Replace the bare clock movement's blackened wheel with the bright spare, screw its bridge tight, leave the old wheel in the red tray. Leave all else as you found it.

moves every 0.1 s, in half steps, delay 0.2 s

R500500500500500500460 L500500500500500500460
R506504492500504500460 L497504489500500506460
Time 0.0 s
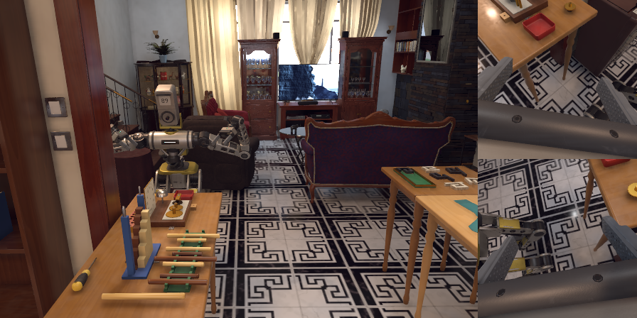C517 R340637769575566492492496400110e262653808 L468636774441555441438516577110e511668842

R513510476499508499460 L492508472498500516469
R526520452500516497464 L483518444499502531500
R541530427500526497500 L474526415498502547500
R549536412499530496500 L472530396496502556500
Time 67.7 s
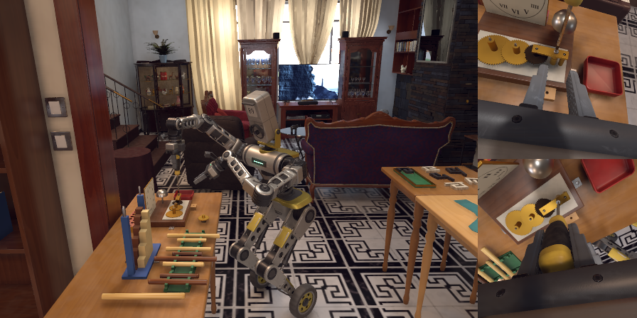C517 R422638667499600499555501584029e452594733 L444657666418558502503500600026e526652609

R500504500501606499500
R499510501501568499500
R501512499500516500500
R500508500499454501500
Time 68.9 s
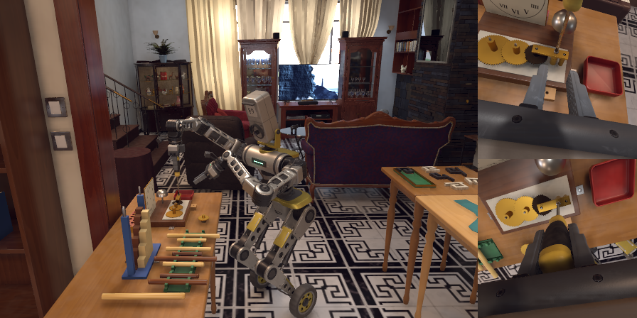C517 R422639667499600499485501599029e447599734 L444657666418558502503500600026e526652609

R501500501499384499500e492510500
R501500501500382500500
R501500499501382499500
R500500500501384499500
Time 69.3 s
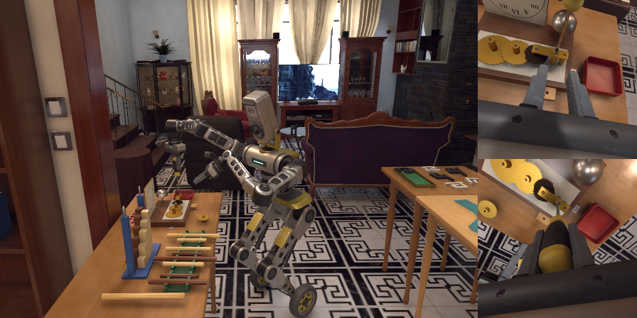C517 R422639667500600499414501551029e445602734 L444657666418558502503500600026e526652609

R501500501500384500500
R501500501499384499500
R501500501501384499500e497508494
R500500500501384499500
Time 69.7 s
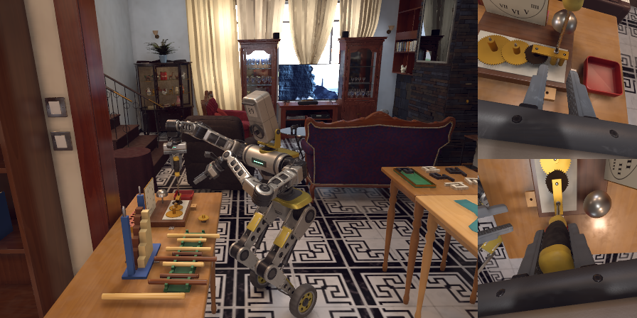C517 R422639667501600499406501466029e443606733 L444657666418558502503500600026e526652609

R501500501500384500500
R500500503500384500500
R499500501501382499500
R500500500501382499500e502500496
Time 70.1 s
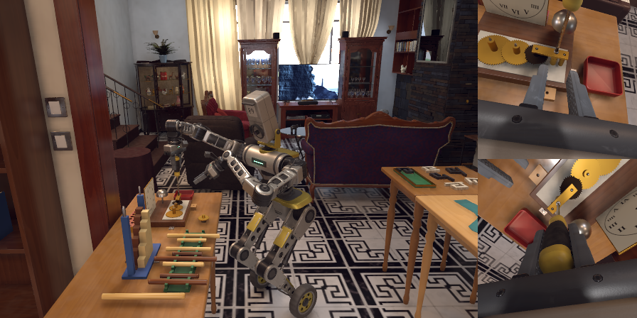C517 R422639667501600500467501406029e442608732 L444657666418558502503500600026e526652609

R500500500500392500500
R501500501500434500500
R500500500501476499500
hold
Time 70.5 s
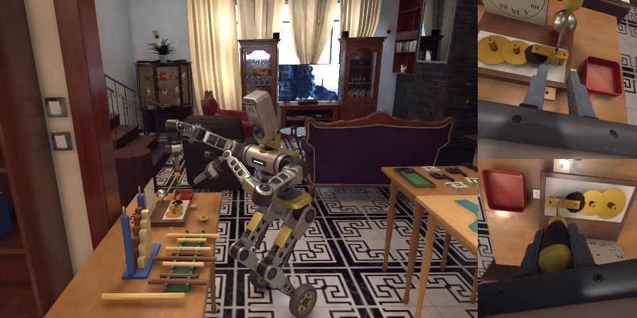C517 R422639667500600501538501408029e442608732 L444657666418558502503500600026e526652609

hold
R501494501500506500500e506490500
R501488501500520500500e511480500
R501486501500558500500e513478499
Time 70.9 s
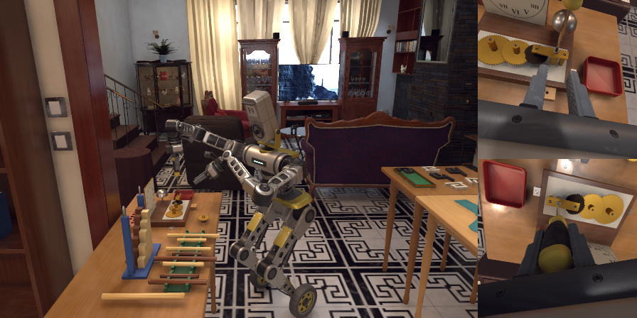C517 R422639667500600501539501408029e443608732 L444657666418558503503500600026e526652609

R500492500500596500500e510484499
R500498500500612500500e506488500
R500500500500614500500
R500500500500614500500
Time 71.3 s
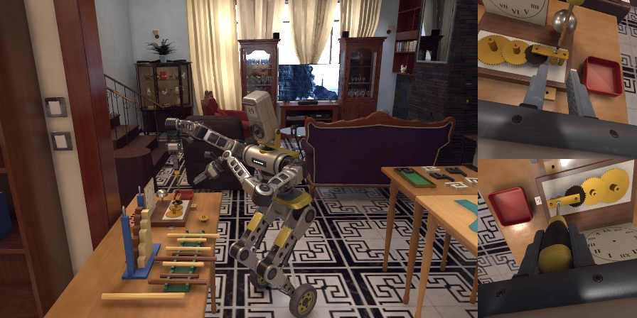C517 R422637667501600501478501403029e445604732 L444657666418558502503500600026e526652609

R500500500500614500500
R501500499500614500500e510484502
R501498499500614500500
R500498500500616500500
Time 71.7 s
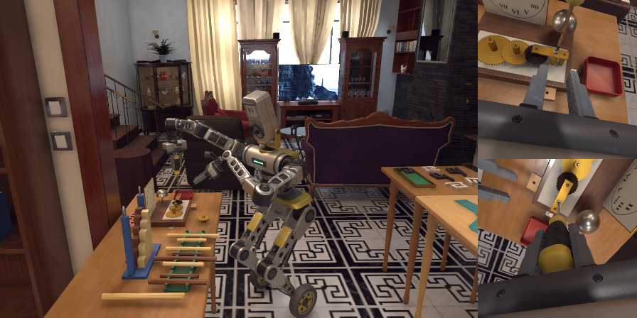C517 R422637667502600500411501454029e446602732 L444657666418558503503500600026e526652609

R499500499500616500500
R500500500501616499500
R500498500500614500500
R499498501500614500500
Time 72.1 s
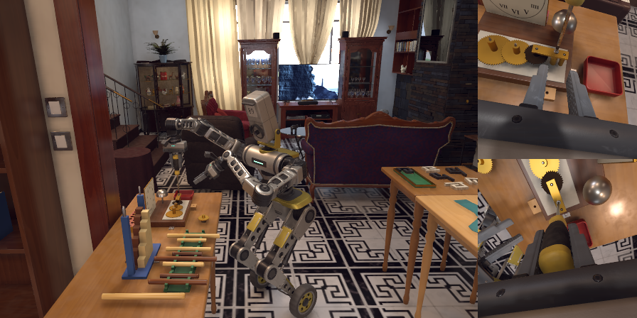C517 R422637667501600499408502539029e448599733 L444657666418558502503500600026e526652609

R499500501500616500500
R499500499500616500500
R500498500501614499500e516482496
R500500500501614499500
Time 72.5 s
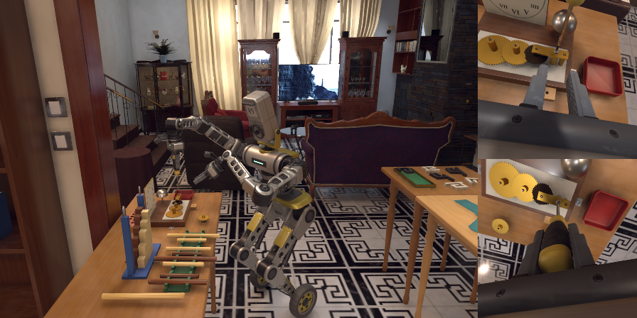C517 R422637667500600498471502596029e450597733 L444657666418558502503500600026e526652609

R500498500500616500500
R500500500500616500500e501500499
R500500500500614500500
R499502501501614499500e500502497
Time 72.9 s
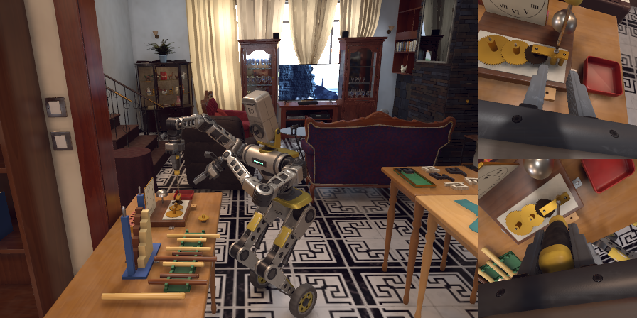C517 R422637667499600499555502584029e452594733 L444657666418558503503500600026e526652609

R501502501500608500500
R500510500500568500500
R501512499500516500500
R500508500500454500500
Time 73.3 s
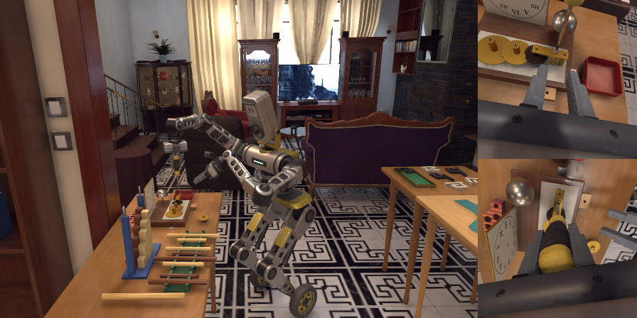C517 R422638667498600500596502527029e453594732 L444657666418558502503500600026e526652609

R500504500500406500500
R500500500500388500500
R500500500500384500500
R500500500499384499500
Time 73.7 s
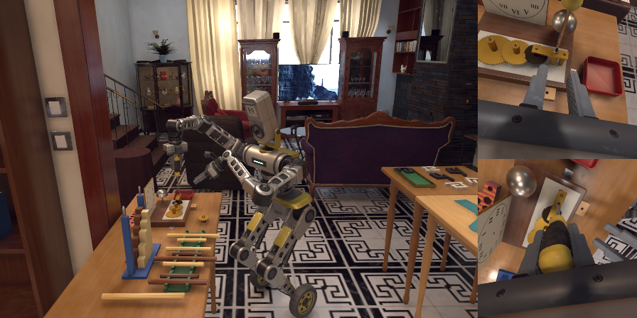C517 R422639667498600500567501574029e450596733 L444657666418558502503500600026e526652609

R500500500500384500500e490512504
R501500499500384500500
R501500499500384500500
R500500500499384499500e492512500
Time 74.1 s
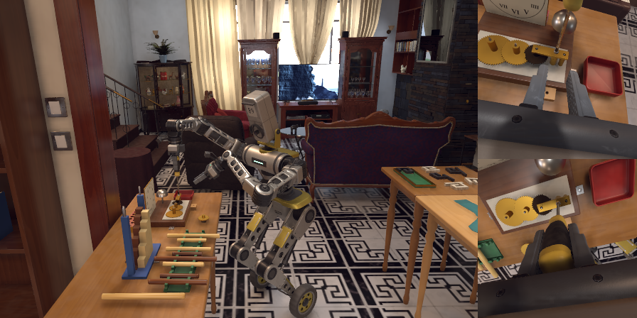C517 R422639667499600499485501599029e447599734 L444657666418558502503500600026e526652609

R501500501499384499500
R501500501500382500500
R501500501500382500500
R500500500500384497500
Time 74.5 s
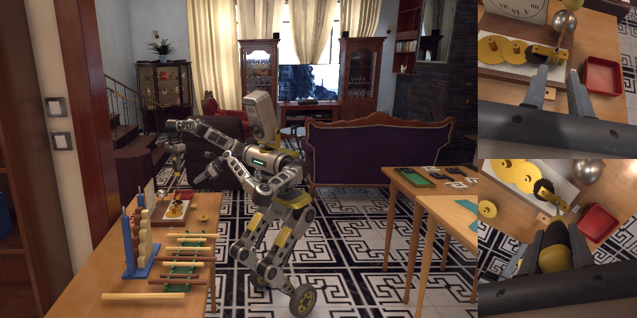C517 R422639667500600499414501551029e445602734 L444657666418558502503500600026e526652609

R500500500501384499500
R501500501500384500500e496508496
R501500501500384500500
R501500501500384500500
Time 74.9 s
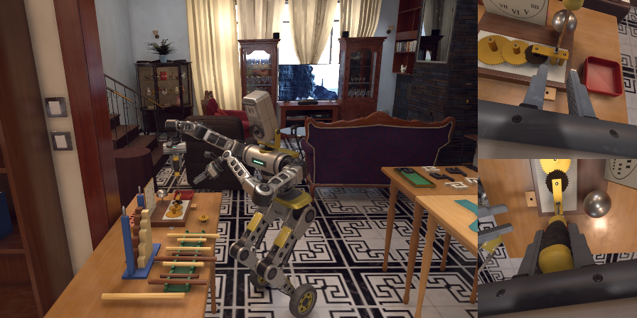C517 R422639667501600500406501466029e444605733 L444657666418558502503500600026e526652609

R500500500501384499500
R500500500501384499500
R501500501500384500500
R501500501500382500500e503494503
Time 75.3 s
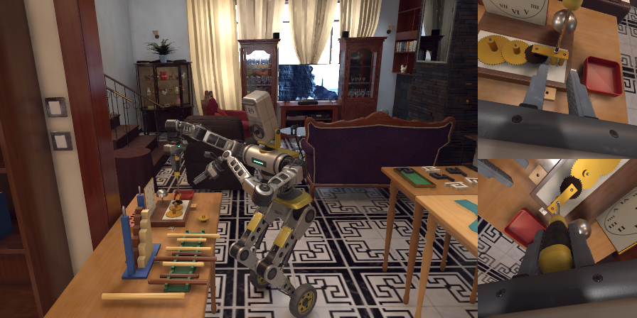C517 R422639667501600501467501406029e442608732 L444657666418558502503500600026e526652609

R499500501501392499500
R500492500501438499500
R500486500501494499500
R501486501501554501500e511484497
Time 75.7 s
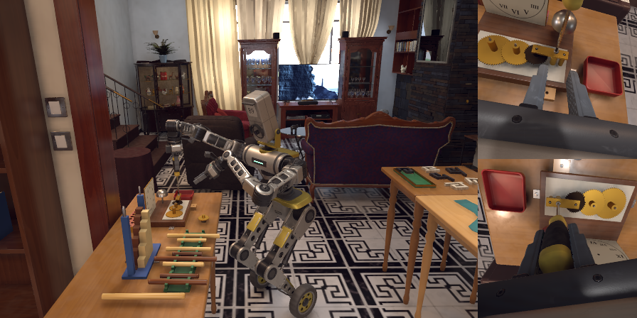C517 R422639667500600501537501407029e443608731 L444657666418558503503500600026e526652609

R500494500501596501500e510486502
R500498500500612500500
R501500499500614500500
R500500500500614500500
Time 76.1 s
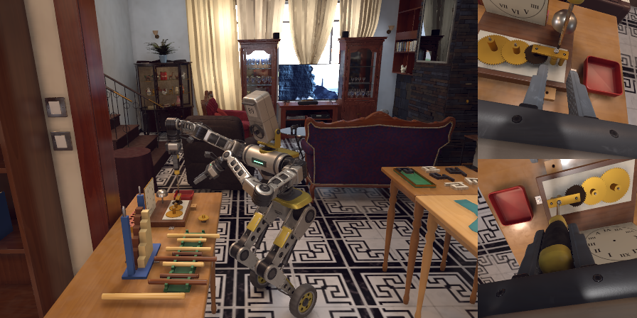C517 R422637667501600502478502403029e444605731 L444657666418558502503500600026e526652609

R500500500500614500500e507486507
R500498500500616500500
R501498499500616500500
R500500500500614500500
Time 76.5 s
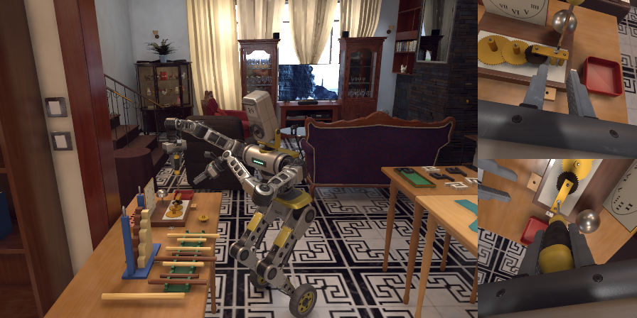C517 R422637667502600500411502455029e445603732 L444657666418558502503500600026e526652609

R500500500500614500500
R500500500500614500500e513482502
R499498499500616500500
R500498500501616501500
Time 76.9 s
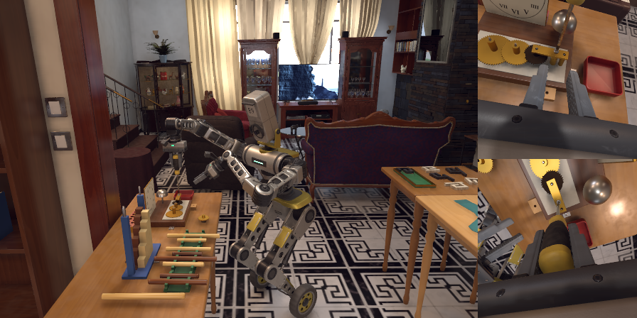C517 R422637667501600499408502539029e447600733 L444657666418558502503500600026e526652609

R500500500500614500500
R500500500500614500500
R500498500501616499500
R500500500501616499500
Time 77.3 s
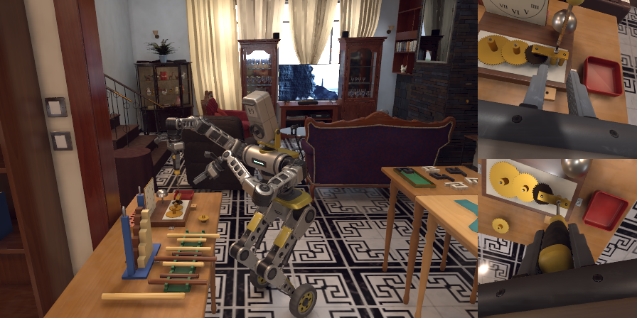C517 R422637667500600498471502596029e449597733 L444657666418558502503500600026e526652609

R500500500500616500500
R500498500500614500500
R500500500500614500500e506494497
R500500500500616500500
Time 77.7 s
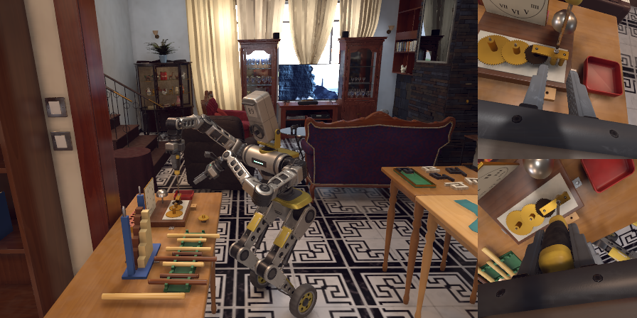C517 R422637667499600499555501584029e452594732 L444657666418558502503500600026e526652609

R499502501500608500500e499500499
R500502500500566500500
R500502500501522499500
hold
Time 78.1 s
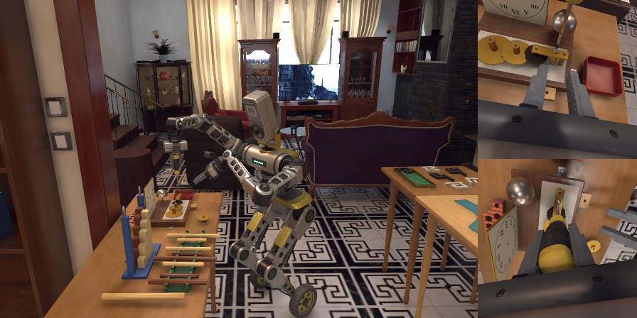C517 R422637667498600500596502527029e452594732 L444657666418558502503500600026e526652609

R500498500500500500500
R500500503
R500506503
R500512500500492500500
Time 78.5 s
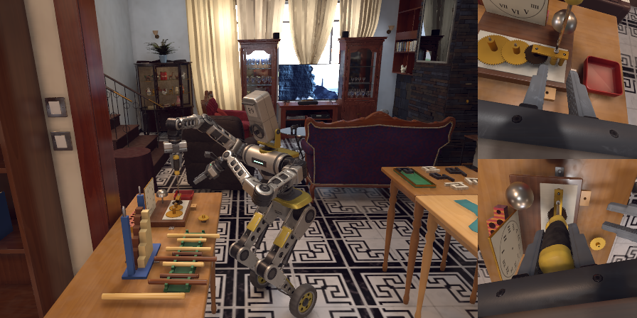C517 R422637667499600500597501525029e452594732 L444657666418558502503500600026e526652609

R500510500500452500500
R500504500500408500500
R500500500500388500500
R500500500500384500500
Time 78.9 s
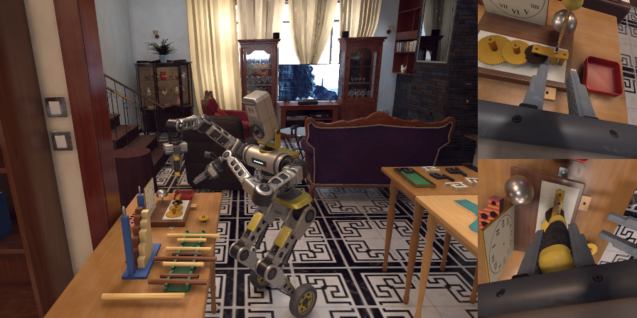C517 R422639667498600500582501558029e450596733 L444657666418558502503500600026e526652609

R500500500500384500500
R500500500500384500500
R500500500500384500500
R501500501500384500500
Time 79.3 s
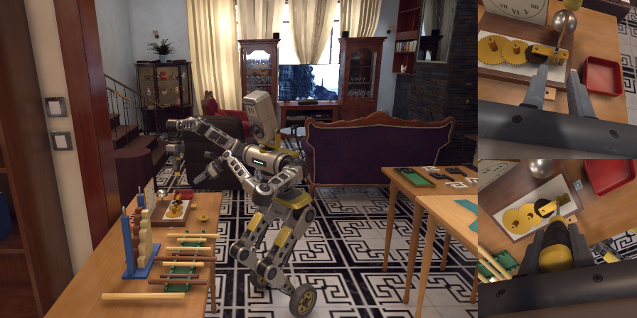C517 R422639667499600499507501600029e447600734 L444657666418558502503500600026e526652609

R501502501500384500500
R501502501500384500500e494510497
R501502499501382499500
R501502499501382499500
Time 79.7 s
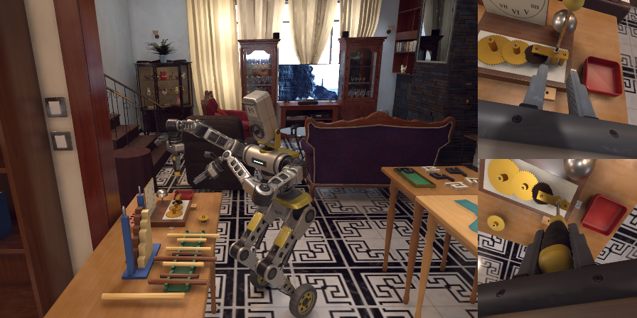C517 R422639667500600498428501569029e445603734 L444657666418558502503500600026e526652609

R501502501500384500500
R501502501499384499500
R500502500501384499500
R500502500501384499500e497506491
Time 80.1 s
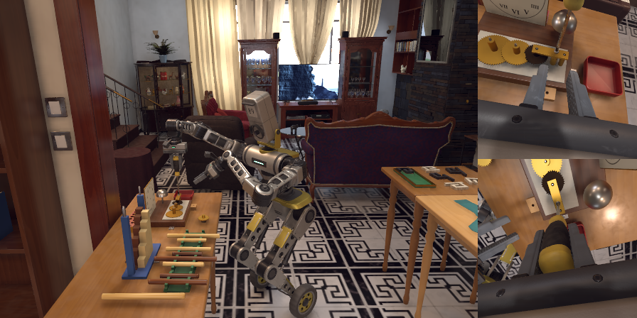C517 R422639667501600499401501487029e443606733 L444657666418558502503500600026e526652609

R500502500500384500500
R500502500500384500500
R500502500500382500500e499504496
R500502500500382500500e504494499
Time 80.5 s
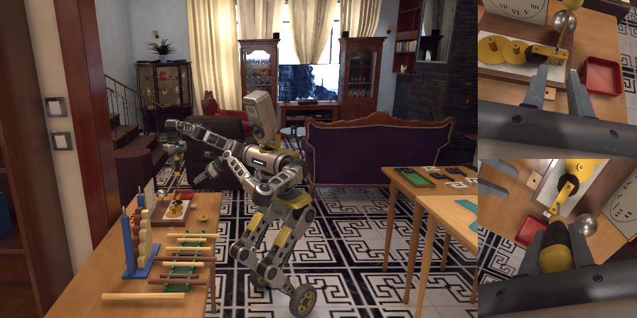C517 R422639667501600500447501415029e442608732 L444657666418558502503500600026e526652609

R500502500501384501500
R500502500501392501500
R500502500500432500500
hold
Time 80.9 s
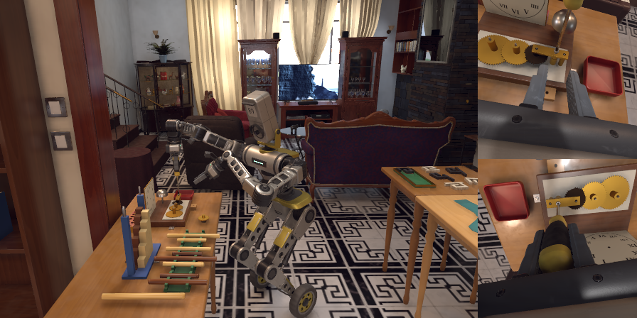C517 R422639667500600501530501405029e442608732 L444657666418558502503500600026e526652609

hold
hold
R500494500500506500500
R500482500500512500500e511482497
